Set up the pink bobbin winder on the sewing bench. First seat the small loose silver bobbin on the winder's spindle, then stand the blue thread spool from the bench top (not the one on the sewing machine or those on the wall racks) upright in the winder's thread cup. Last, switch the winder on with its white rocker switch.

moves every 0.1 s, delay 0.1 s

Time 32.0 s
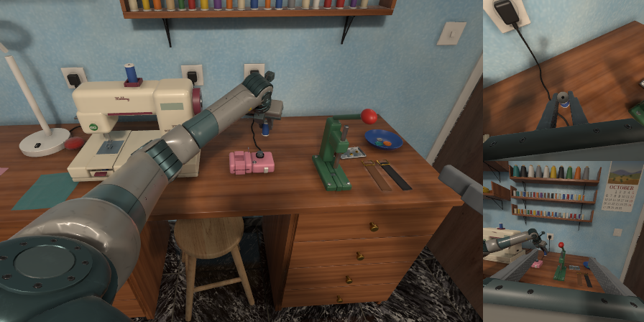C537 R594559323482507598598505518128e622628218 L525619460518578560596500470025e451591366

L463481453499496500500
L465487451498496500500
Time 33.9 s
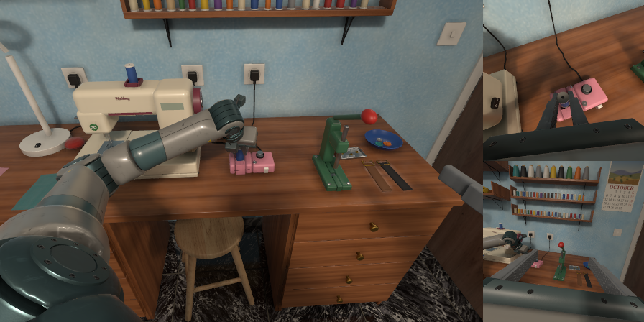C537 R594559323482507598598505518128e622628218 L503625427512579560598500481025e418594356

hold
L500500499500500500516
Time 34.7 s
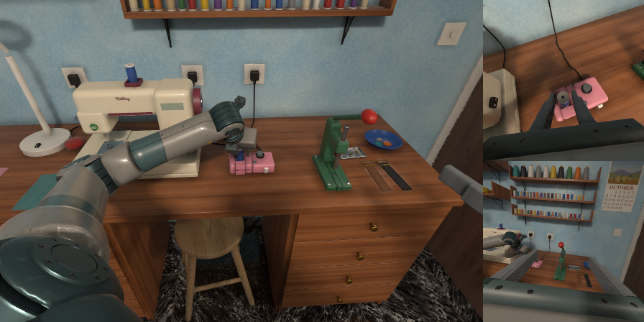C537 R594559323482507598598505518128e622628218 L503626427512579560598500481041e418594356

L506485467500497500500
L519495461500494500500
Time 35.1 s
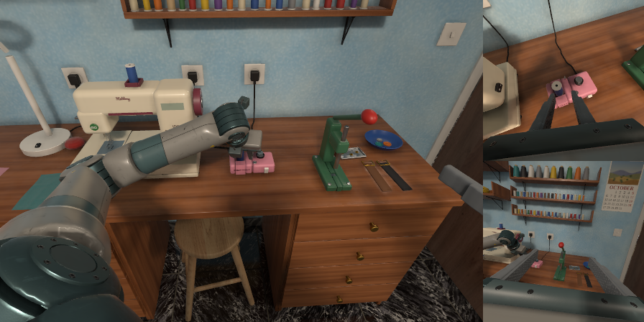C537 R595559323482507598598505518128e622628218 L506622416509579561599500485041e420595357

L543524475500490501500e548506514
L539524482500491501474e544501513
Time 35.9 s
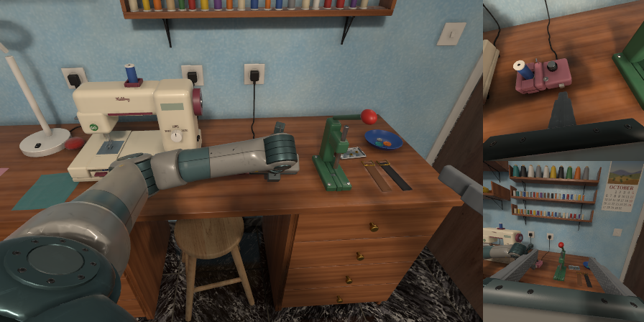C537 R594559323482507598598505518128e622628218 L524635408499579561600501501000e442597363

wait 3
L500499499
hold
hold
L499500504500501499500
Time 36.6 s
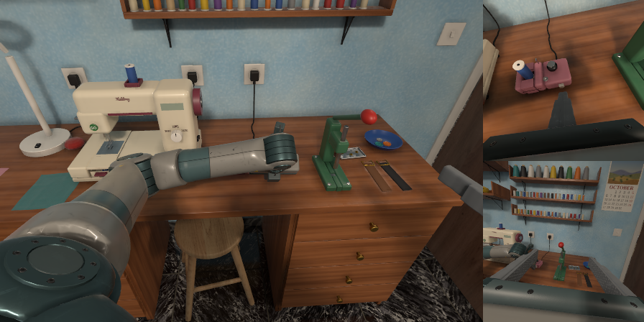C537 R594559323482507598598505518128e622628218 L524636408499579561600501501000e442597363

L499501508
L498501509
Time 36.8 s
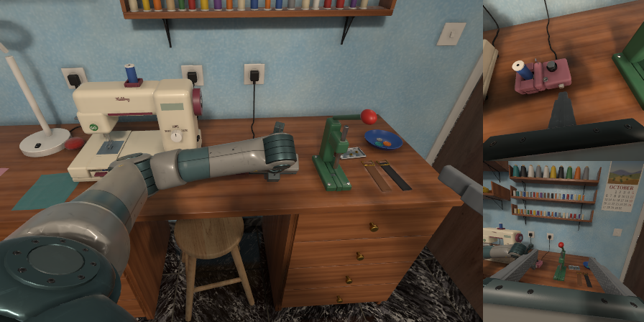C537 R594559323482507598598505518128e622628218 L524636409500579561600500500000e441597363

L499500507
L500497506
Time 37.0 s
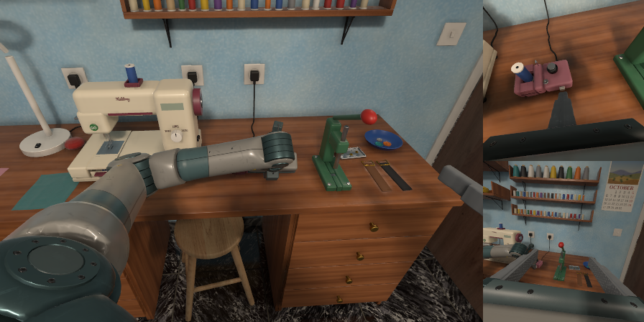C537 R594559323482507598598505518128e622628218 L524636411500579561600500500000e441597362

L500495505
L500495503
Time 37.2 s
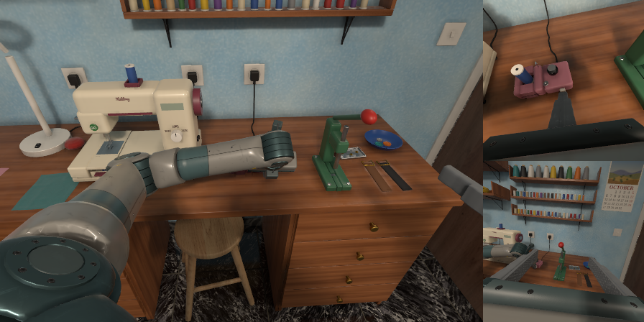C537 R594559323482507598598505518128e622628218 L524636412500579561600500500000e440597363

L499496502
hold
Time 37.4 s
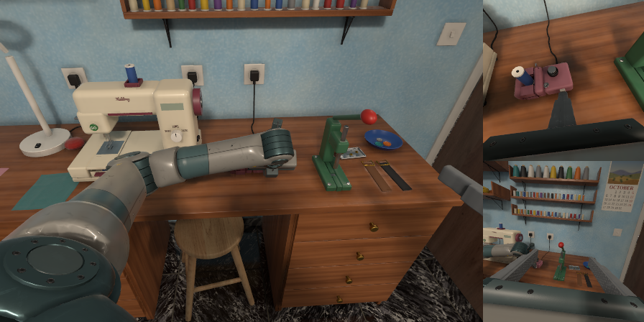C537 R594559323482507598598505518128e622628218 L524635413500579561600500500000e440596363

L500498500
hold
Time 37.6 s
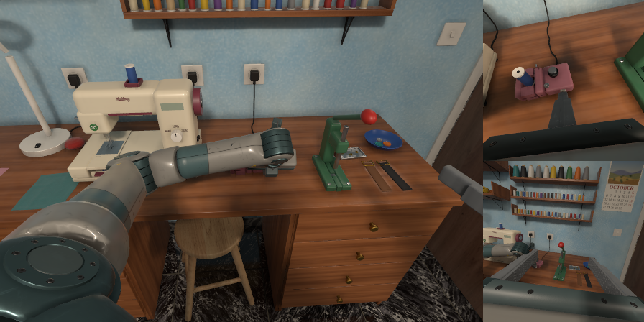C537 R594559323482507598598505518128e622628218 L524635413500579561600500500000e440596363

hold
hold
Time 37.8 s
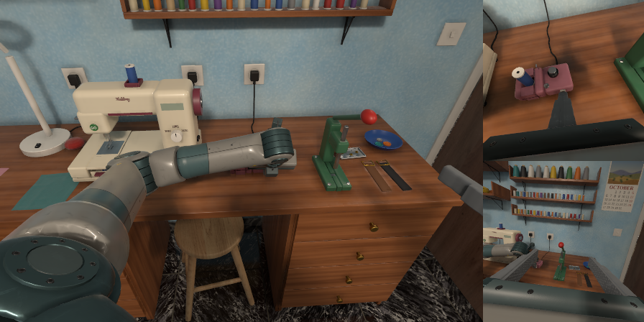C537 R594559323482507598598505518128e622628218 L524635413500579561600500500000e440596363

L500496490499500500500e501494503
L501490481498500500500e501486507
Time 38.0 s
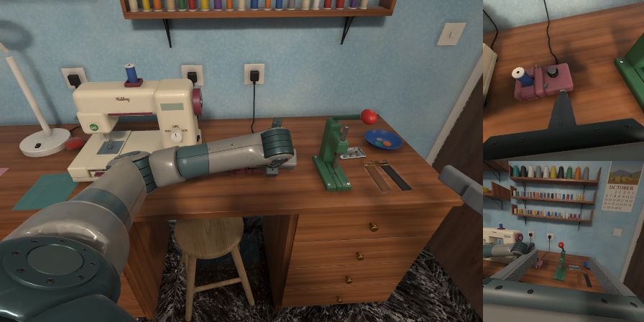C537 R594559323482507598598505518128e622628218 L524635413500579561600500500000e441596363

L501477477496500500500e502474511
L501465478495500500537e504467513
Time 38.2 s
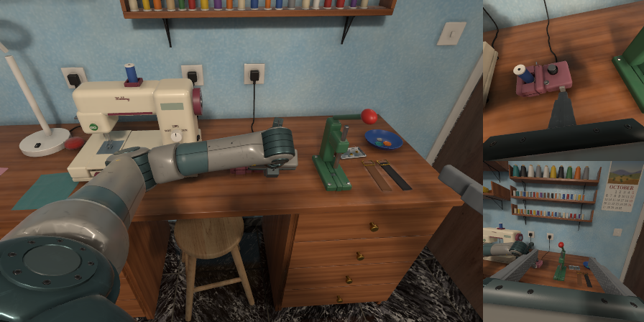C537 R594559323482507598598505518128e622627218 L524633409500580560600500500000e440594364

L501459483494500500500e505464513
L500461487494500500540e505464512
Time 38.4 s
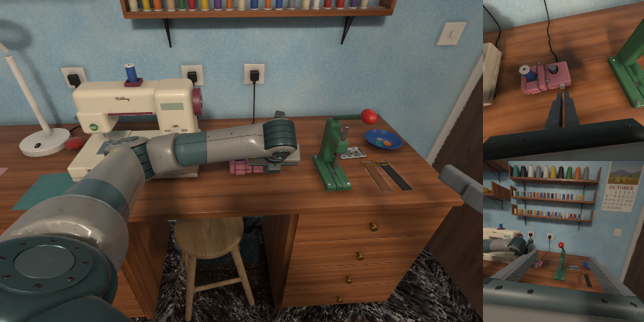C537 R594559323482507598598505518128e622628218 L525627405501582557600500499021e440588366

L500468492495500500540e505472509
L500476495496500500534
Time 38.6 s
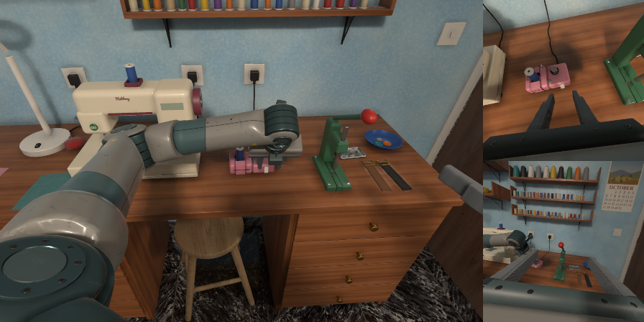C537 R594559323482507598598505518128e622628218 L524620404501584555600500500060e441582368

L500485497
hold
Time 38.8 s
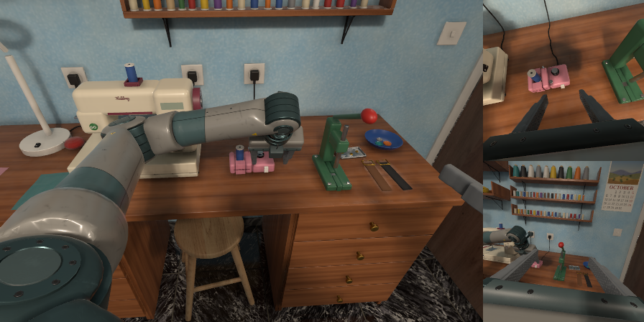C537 R594559323482507598598505518128e622627218 L525616403501585553600500500080e441577370

L500497499
hold
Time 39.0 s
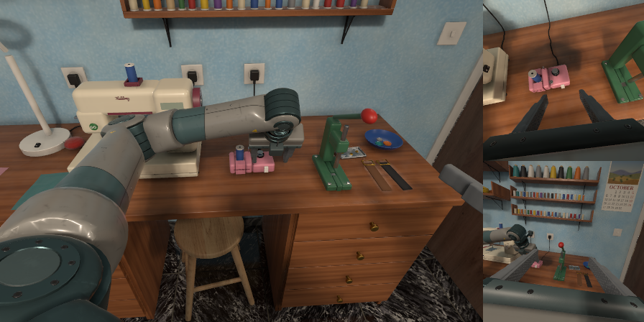C537 R594559323482507598598505518128e622627218 L524615403501585552600500500080e441577370

hold
hold
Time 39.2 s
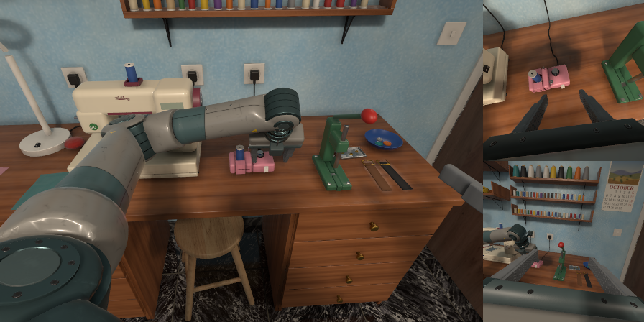C537 R594559323482507598598505518128e622627218 L525615403501585552600500500080e442577370

hold
hold
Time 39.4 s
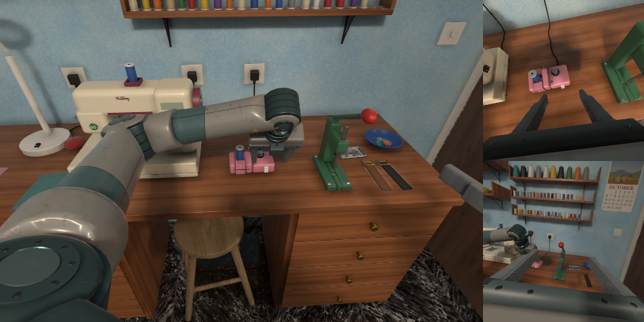C537 R594559323482507598598505518128e622627218 L525615403501585552600500500080e442577370

hold
hold
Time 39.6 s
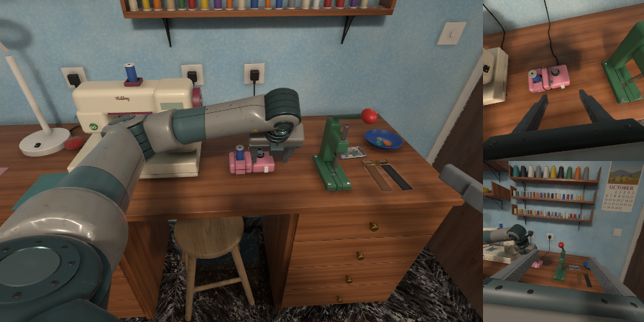C537 R594559323482507598598505518128e622627218 L525615403501585552600500500080e442577370

hold
hold
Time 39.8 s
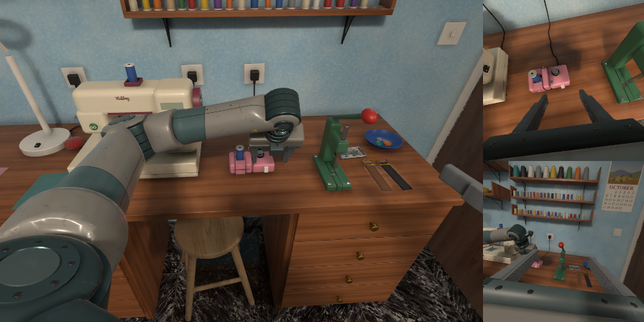C537 R594559323482507598598505518128e622627218 L525615403501585552600500500080e442577370

hold
hold
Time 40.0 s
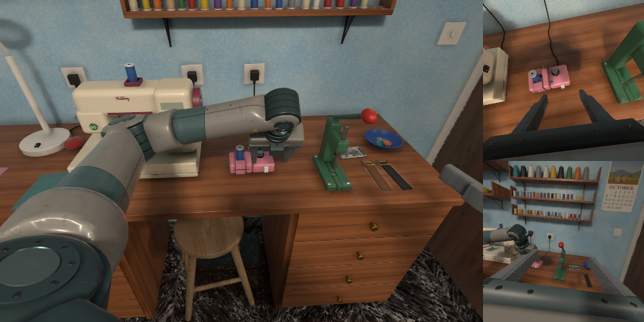C537 R594559323482507598598505518128e622627218 L525615403501585552600500500080e442577370

hold
hold
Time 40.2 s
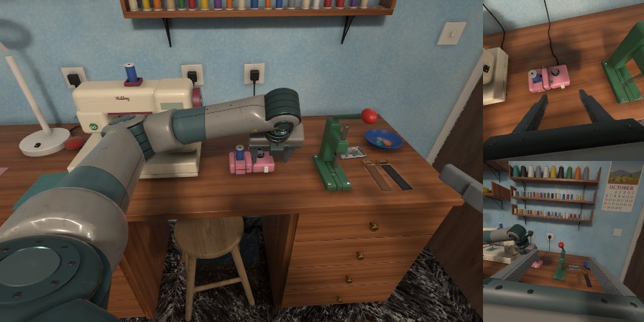C537 R594559323482507598598505518128e622627218 L525615403501585552600500500080e442577370

hold
hold
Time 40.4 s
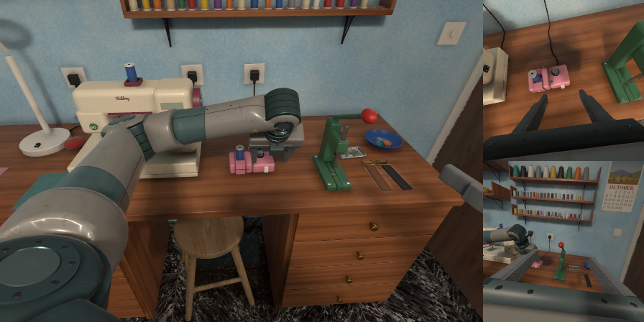C537 R594559323482507598598505518128e622627218 L525615403501585552600500500080e442577370

hold
hold
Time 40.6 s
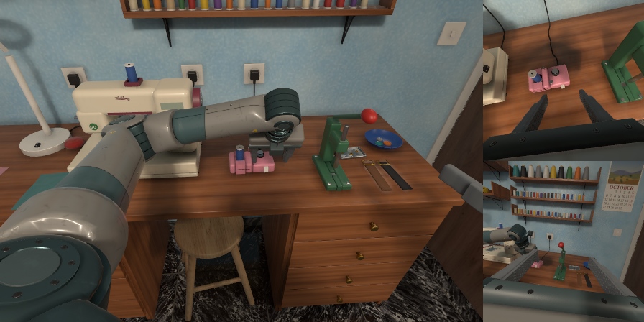C537 R594559323482507598598505518128e622627218 L525615403501585552600500500080e442577370

hold
hold
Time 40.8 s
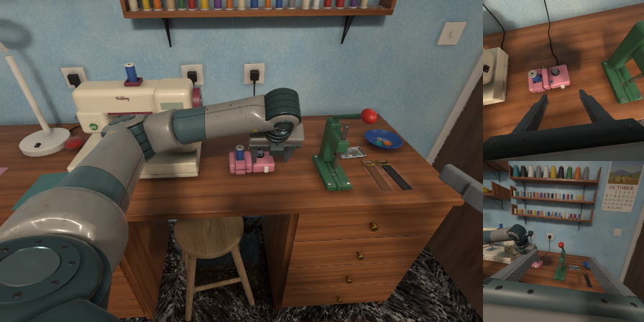C537 R594559323482507598598505518128e622627218 L525615403501585552600500500080e442577370

hold
hold
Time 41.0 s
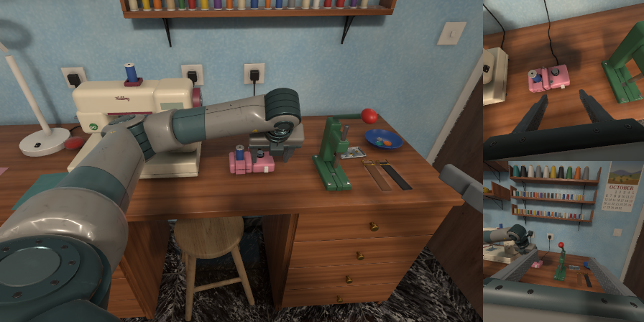C537 R594559323482507598598505518128e622627218 L525615403501585552600500500080e442577370

hold
hold
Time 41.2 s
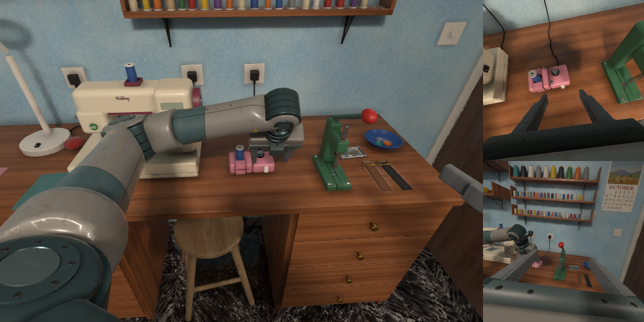C537 R594559323482507598598505518128e622627218 L525615403501585552600500500080e442577370

hold
hold
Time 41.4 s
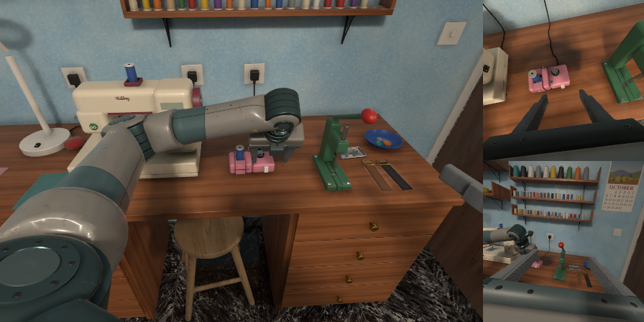C537 R594559323482507598598505518128e622627218 L525615403501585552600500500080e442577370

hold
hold
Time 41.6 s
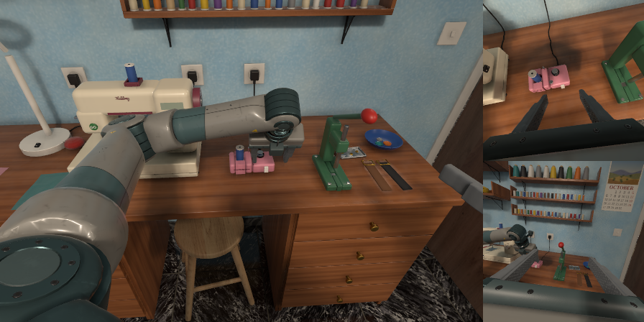C537 R594559323482507598598505518128e622627218 L525615403501585552600500500080e442577370

hold
hold
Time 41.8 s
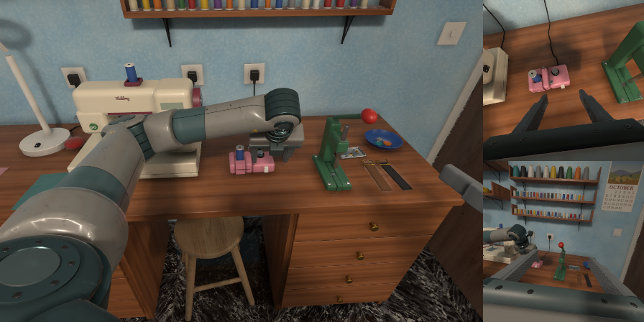C537 R594559323482507598598505518128e622627218 L525615403501585552600500500080e442577370

hold
hold
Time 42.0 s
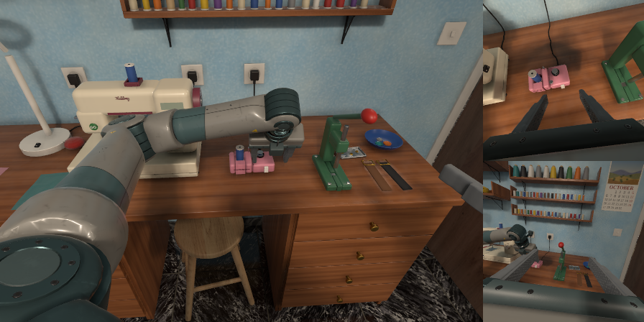C537 R594559323482507598598505518128e622627218 L525615403501585552600500500080e442577370

hold
hold
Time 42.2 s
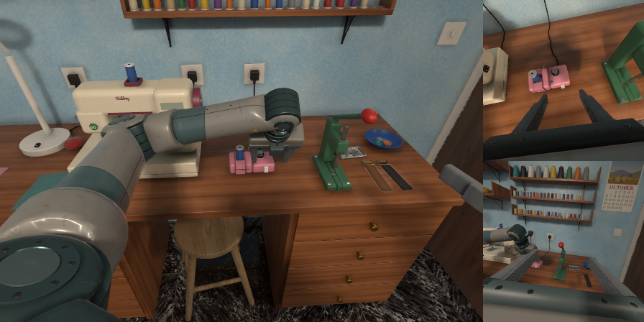C537 R594559323482507598598505518128e622627218 L525615403501585552600500500080e442577370

hold
hold
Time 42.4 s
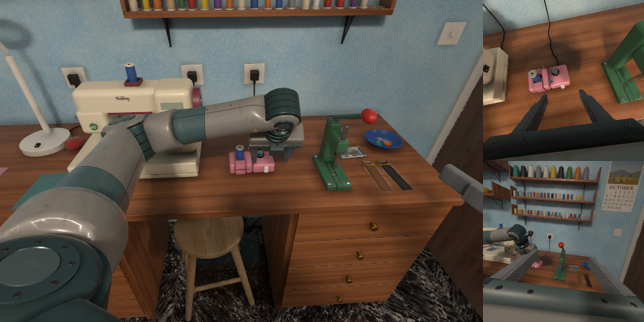C537 R594559323482507598598505518128e622627218 L525615403501585552600500500080e442577370

hold
hold
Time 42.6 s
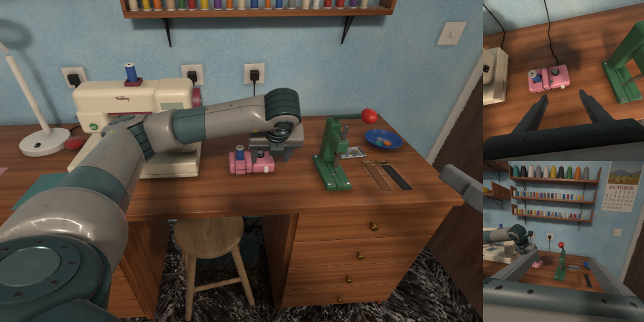C537 R594559323482507598598505518128e622627218 L525615403501585552600500500080e442577370

hold
hold
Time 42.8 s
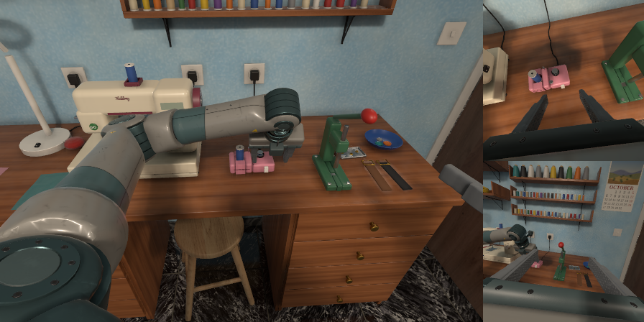C537 R594559323482507598598505518128e622627218 L525615403501585552600500500080e442577370

done
